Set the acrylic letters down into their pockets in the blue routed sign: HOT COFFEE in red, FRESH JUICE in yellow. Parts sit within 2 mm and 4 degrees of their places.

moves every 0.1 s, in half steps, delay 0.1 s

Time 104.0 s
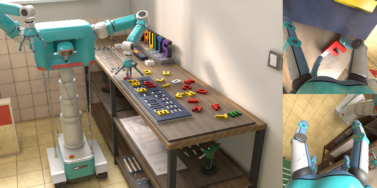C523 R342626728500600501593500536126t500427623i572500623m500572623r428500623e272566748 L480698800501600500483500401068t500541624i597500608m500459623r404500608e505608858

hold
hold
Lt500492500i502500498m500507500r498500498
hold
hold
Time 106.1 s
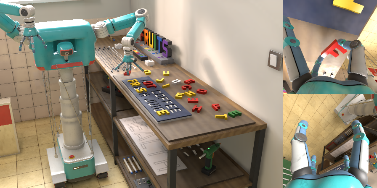C523 R341626728500600501593500536126t500427623i572500623m500572623r428500623e272566748 L480690801500600500483500401055t500535623i598500606m500466623r402500606e503605862

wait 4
L500498500
hold
L500498500
hold
hold
B501500500
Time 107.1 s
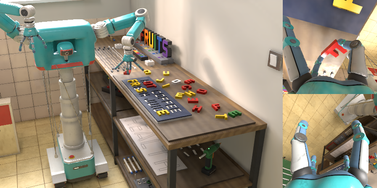C523 R341626728500600501593500536126t500427623i572500623m500572623r428500623e272566748 L480689800500600500483500401055t500535623i598500606m500466623r402500606e503605862

B506500500
B515500500
B526500500
B536500499
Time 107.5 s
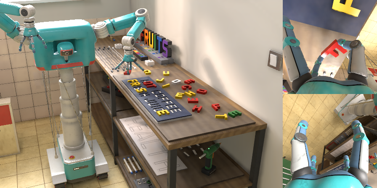C523 R342626726500600501593500536126t500427623i572500623m500572623r428500623e273566745 L481689798500600500483500401055t500535623i598500606m500466623r402500606e504605859

B545500499
B553500499
B559500499
B564500499
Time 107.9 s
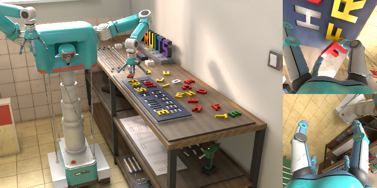C523 R351626705500600501593500536126t500427623i572500623m500572623r428500623e283566721 L489689777500600500483500401055t500535623i598500606m500466623r402500606e513605835

B567500498
B567500498
B565500498
B561499498
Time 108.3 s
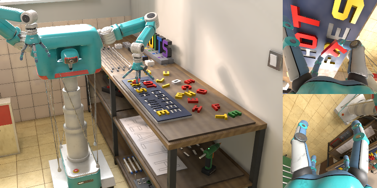C523 R360626681500600501593500536126t500427623i572500623m500572623r428500623e291566701 L498689753500600500483500401055t500535623i598500606m500466623r402500606e521605815

B555499498
B548499499
B540499500
B530499501
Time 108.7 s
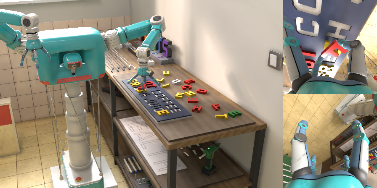C523 R368626658500600501594500535126t500427623i572500623m500572623r428500623e299566679 L507689729500600500482500402055t500535623i598500606m500466623r402500606e530605791

B519499501
hold
hold
hold
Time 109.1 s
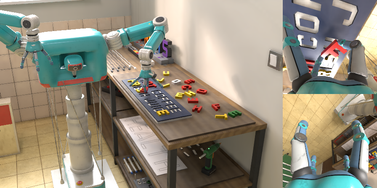C523 R371626650500600501594500535126t500427623i572500623m500572623r428500623e302566671 L510689721500600500482500402055t500535623i598500606m500466623r402500606e533605783

hold
hold
hold
hold
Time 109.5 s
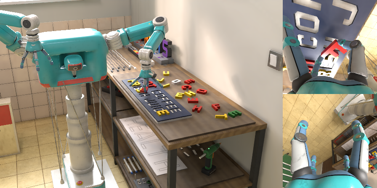C523 R371626650500600501594500535126t500427623i572500623m500572623r428500623e302567671 L510689721500600500482500402055t500535623i598500606m500466623r402500606e533605783

hold
hold
L502498499500492500500 B500500500
L507498496500480500500
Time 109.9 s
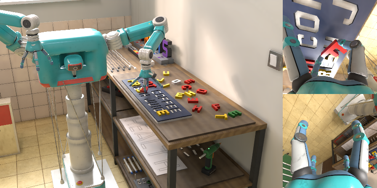C523 R371626650500600501594500535126t500427623i572500623m500572623r428500623e302566671 L510689721500600500482500402055t500535623i598500606m500466623r402500606e533605783

L519496490500456500500
L529496485500430502500
L536498480500412502500
L539498477498404501500
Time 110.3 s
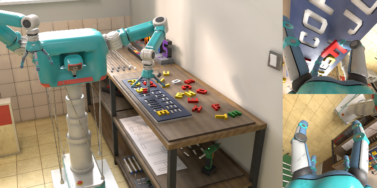C523 R371626650500600501594500535126t500427623i572500623m500572623r428500623e302566671 L514689719500600500515500401055t500535623i598500606m500466623r402500606e534605782

L541496477498400500500
L541496477500400500500
L541498477500400502500
L541498477498400501500
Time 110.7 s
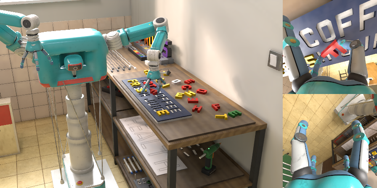C523 R371626650500600501594500535126t500427623i572500623m500572623r428500623e302566671 L523689714500600499578499437055t500535623i598500606m500466623r402500606e534606780

L537498478498404500500e502498484
L535500478498410500500
L530506481498426500500
L523514489500444500500
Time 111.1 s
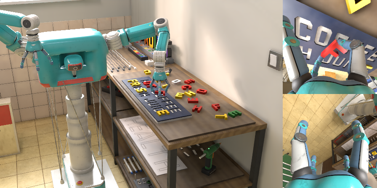C523 R371626650500600501594500535126t500427623i572500623m500572623r428500623e302567671 L531689709501600498600499504055t500535623i598500606m500466623r402500606e535606776

L514512495500466500500
L505506497500484500500
L500502500
hold
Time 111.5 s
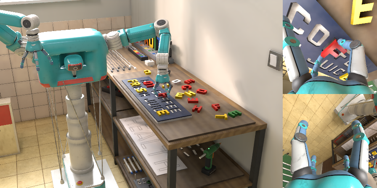C523 R371626650500600501594500535126t500427623i572500623m500572623r428500623e302567671 L535692707501600499595499532055t500535623i598500606m500466623r402500606e536608774

L500498502
hold
hold
L500500502
L498502501
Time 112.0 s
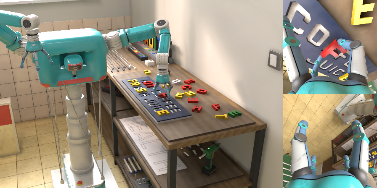C523 R371626650500600501594500535126t500427623i572500623m500572623r428500623e302567671 L535692707501600499595499533055t500535623i598500606m500466623r402500606e536608774

L498506501
L498506501
L500506502
L500506502
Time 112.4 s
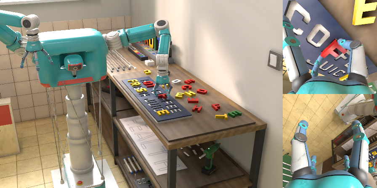C523 R371626650500600501594500535126t500427623i572500623m500572623r428500623e302567671 L534694707501600499595499532055t500535623i598500606m500466623r402500606e536608773

L500506500
L500504500
L500504502
L500502502
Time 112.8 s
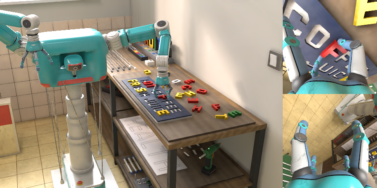C523 R371626650500600501594500535126t500427623i572500623m500572623r428500623e302567671 L534696707501600499595499532055t500535623i598500606m500466623r402500606e536609773

hold
Lt500497499m500501500
Lt500496499
Lt500494499m500503500
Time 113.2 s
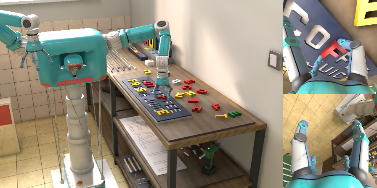C523 R371626650500600501594500535126t500427623i572500623m500572623r428500623e302567671 L534696707501600499595499532056t500535623i598500606m500466623r402500606e536609773

L500500500t500495499m500503500
Lt500499500m500502500
Lt500502500m500500499
Lt500503500m500498500
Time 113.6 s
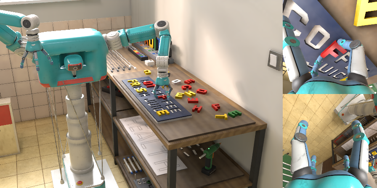C523 R371626650500600501594500535126t500427623i572500623m500572623r428500623e302567671 L535696707501600499595499532057t500535623i598500606m500465623r402500606e536609773

L500498502500500498500t500504500m500497500
L500492502t500504500m500495501
L500488502i499500501m500494501r501500501
L500480500m500497500
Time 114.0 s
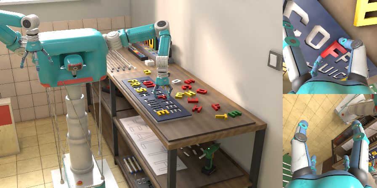C523 R371626650500600501594500535126t500427623i572500623m500572623r428500623e302567671 L535696708502600499595499532063t500539623i598500606m500462623r402500606e536609773

L505472503500504500500i498500502r502500502
L528472513500512500500
L556478525500522500500
L583486538500534500500
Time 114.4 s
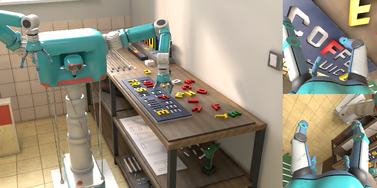C523 R371626650500600501594500535126t500427623i572500623m500572623r428500623e302567671 L537691708502600499596499528068t500540623i597500608m500459623r403500608e535607775

L603494547500544500500
L613496550500548500500
L615498550502548500500
L615498550502548499500
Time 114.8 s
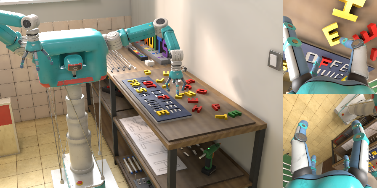C523 R371626650500600501594500535126t500427623i572500623m500572623r428500623e302567671 L561689719501600499600499495068t500540623i596500608m500459623r404500608e535607781

L613498550500550498500
L609498549500548498500e506514475
L604500545500546498500
L586506536500538498500
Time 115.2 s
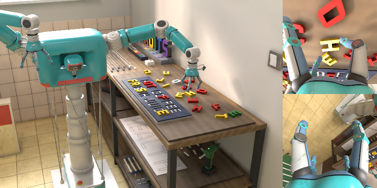C523 R371626650500600501594500535126t500427623i572500623m500572623r428500623e302567671 L582690729500600499593500464068t500540623i596500608m500459623r404500608e536610778

L565516529500528498500
L539516518500516498500
L518510509500508498500
hold
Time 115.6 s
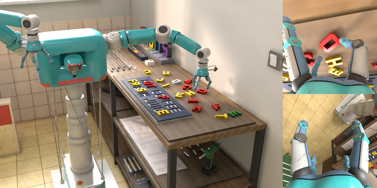C523 R371626650500600501594500535126t500427623i572500623m500572623r428500623e302567671 L597693735500600500584500445068t500540623i596500608m500459623r404500608e537617771

L502498500
hold
hold
hold
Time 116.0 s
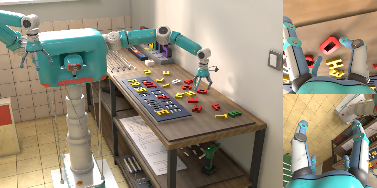C523 R371626650500600501594500535126t500427623i572500623m500572623r428500623e302567671 L598693736501600500583499444068t500540623i596500608m500459623r404500608e537617770

L500502502
L500508502500502502500
L498516500501502502500
L498522500
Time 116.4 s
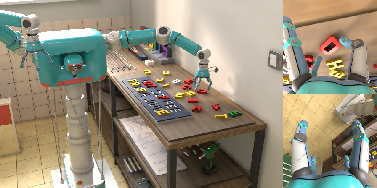C523 R371626650500600501594500535126t500427623i572500623m500572623r428500623e302567671 L598694736500600499583500444068t500540623i596500608m500459623r404500608e537618770

L500520502
L500510502
L500504500
hold
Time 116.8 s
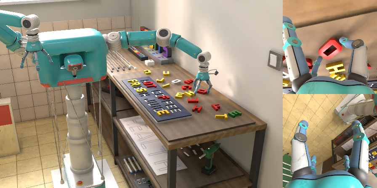C523 R371626650500600501594500535126t500427623i572500623m500572623r428500623e302567671 L598699736500600500582501443068t500540623i596500608m500459623r404500608e538621768

hold
hold
Lt500493500i502500498m500508500r498500498
hold
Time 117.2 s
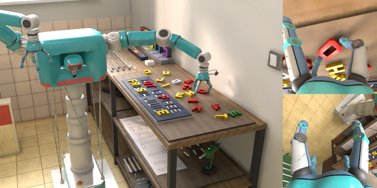C523 R371626650500600501594500535126t500427623i572500623m500572623r428500623e302567671 L598699735500600500582501443068t500540623i596500608m500459623r404500608e538621768

hold
Lt500497500
Lt500495499m500505499
Lt500494498m500508499
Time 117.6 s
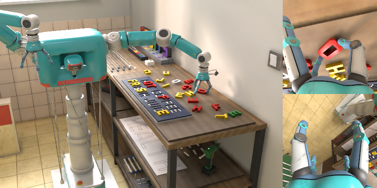C523 R371626650500600501594500535126t500427623i572500623m500572623r428500623e302567671 L598699735500600500582501443057t500535624i598500607m500464624r402500607e538621768

Lt500492497m500510498
Lt500492497m500512497
Lt500491498m500514497
Lm500516496
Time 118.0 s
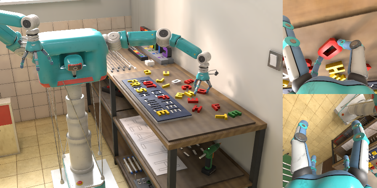C523 R371626650500600501594500535126t500427623i572500623m500572623r428500623e302567671 L598699735500600500582501443056t500534623i598500606m500465624r402500607e538621768

hold
hold
L500490502
L498482501
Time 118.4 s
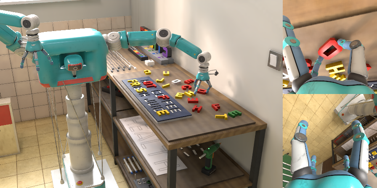C523 R371626650500600501594500535126t500427623i572500623m500572623r428500623e302567671 L598699735500600500582501443055t500534623i598500606m500466624r402500607e538621768

L498468501
L494458500500506500500
L474458495500524500500
L451464489500544500500
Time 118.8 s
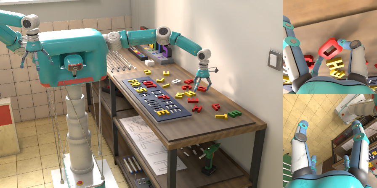C523 R371626650500600501594500535126t500427623i572500623m500572623r428500623e302567671 L597693735500600500581501442055t500534623i598500606m500466624r402500607e537618770

L426478483500566500500
L407490478500584500500
L399496474500594500500
L397496474500594502500
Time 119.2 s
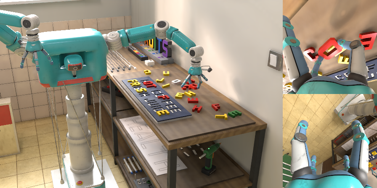C523 R371626650500600501594500535126t500427623i572500623m500572623r428500623e302567671 L582689731500600501546501411055t500534623i598500606m500466624r402500607e535610780

L395498473500594502500
L395498475502594500500
L395498475502594500500
L397498476500594500500
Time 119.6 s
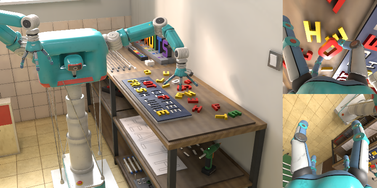C523 R371626650500600501594500535126t500427623i572500623m500572623r428500623e302567671 L560689725500600501476501403055t500534623i598500606m500466624r402500607e533606786

L403498477500590500500
L409500477500584500500
L424508481502570500500
L443514487502552500500e505502479
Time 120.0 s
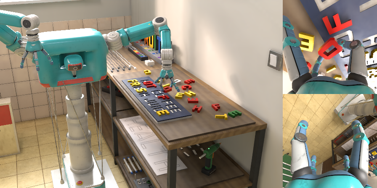C523 R371626650500600501594500535126t500427623i572500623m500572623r428500623e302567671 L539689719501600501420502440055t500534623i598500606m500466624r402500607e533606785

L465512493500530502500
L483506496500514502500
hold
L500500500500502500500
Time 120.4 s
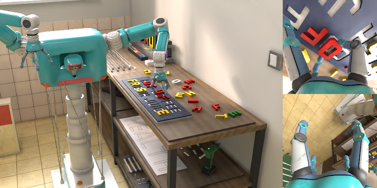C523 R371626650500600501594500535126t500427623i572500623m500572623r428500623e302566671 L530692717501600502407502464055t500534623i598500606m500466624r402500607e534607782

hold
hold
hold
hold
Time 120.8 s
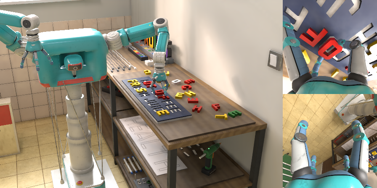C523 R371626650500600501594500535126t500427623i572500623m500572623r428500623e302566671 L530692717501600502407502465055t500534623i598500606m500466624r402500607e534607781

hold
L499496504
hold
hold
